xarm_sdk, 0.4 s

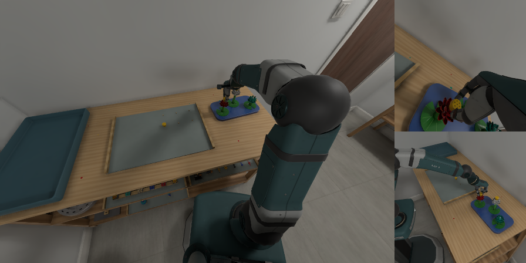R 640 81 128, 0 0 -100, 99 11 0, 8, tips 11 31 125, 19 62 125, 6 45 70. Camera 14 181 615, 60 6 -80, 10 -99 0
arm.set_servo_cartesian([640.4, 81.1, 128.4, -179.9, 0.0, 96.4])
arm.set_gripper_position(70)
arm.move_thumb(11.1, 30.7, 125.0)
arm.move_index(18.9, 62.3, 125.4)
arm.move_middle(6.5, 44.9, 69.6)

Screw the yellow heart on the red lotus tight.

arm.set_servo_cartesian([640.0, 80.7, 128.5, -179.8, -0.2, 96.5])
arm.set_gripper_position(100)
arm.move_thumb(16.7, 27.0, 124.9)
arm.move_index(14.8, 65.5, 125.2)
arm.move_middle(6.5, 44.8, 68.8)
